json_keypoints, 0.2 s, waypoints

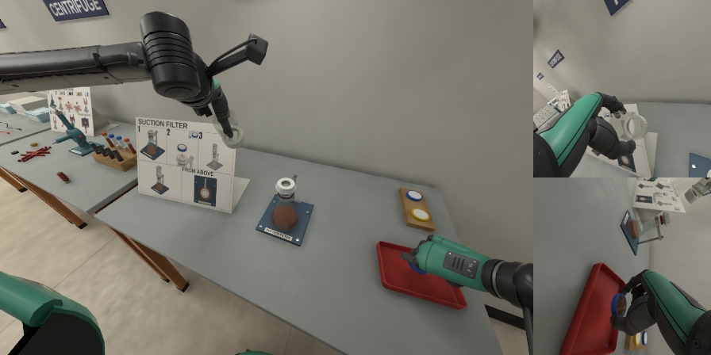R 433 -253 55, 47 -16 -86, 33 94 0, 26, tips 15 18 124, 15 74 125, 6 45 63, -10 43 56, -22 42 51. L 512 241 333, 38 0 -93, -78 -54 -32, 52, tips 16 -13 125, 24 -80 125, 6 -81 126, -10 -42 56, -22 -42 51. Base. Camera 152 26 501, 73 24 -64, 28 -96 -4
{"right": {"points": [375.7, -233.1, 159.1, 425.0, -274.5, 55.2, 440.2, -231.2, 55.4], "thumb": [15.1, 18.5, 124.2], "index": [14.8, 74.1, 125.1], "middle": [6.1, 44.7, 62.9], "ring": [-10.1, 43.0, 55.8], "little": [-21.8, 41.6, 50.6]}, "left": {"points": [466.6, 240.3, 444.3, 483.9, 220.9, 321.8, 539.8, 260.1, 344.6], "thumb": [15.6, -13.4, 124.6], "index": [24.2, -80.2, 125.5], "middle": [6.5, -80.7, 125.6], "ring": [-9.8, -42.5, 56.3], "little": [-21.9, -41.6, 51.3]}, "base": [0.0, 0.0, 0.000]}

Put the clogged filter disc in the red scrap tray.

{"right": {"points": [375.7, -232.7, 153.6, 427.5, -266.8, 49.8, 437.7, -237.8, 49.9], "thumb": [15.9, 29.9, 122.2], "index": [16.1, 62.2, 123.1], "middle": [6.1, 44.7, 62.8], "ring": [-10.2, 43.3, 55.7], "little": [-21.4, 41.6, 50.5]}, "left": {"points": [466.6, 240.4, 444.5, 489.7, 225.1, 324.3, 534.0, 256.1, 342.4], "thumb": [18.0, -42.5, 118.5], "index": [22.2, -63.8, 122.5], "middle": [5.8, -64.0, 121.0], "ring": [-9.9, -42.2, 56.3], "little": [-21.2, -40.8, 52.0]}, "base": [0.1, 0.1, 0.000]}
